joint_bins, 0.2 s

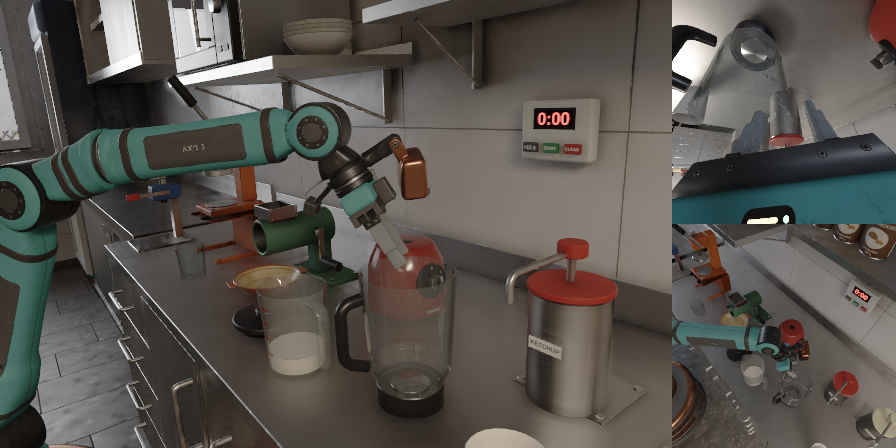R joints 47 18 67 -1 64 -4, 662 -656 211, 33 -38 -86, 69 72 -5, 55. Camera 185 -1214 451, 53 81 -25, 83 -56 -6

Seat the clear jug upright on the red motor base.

128 131 133 128 120 128 127
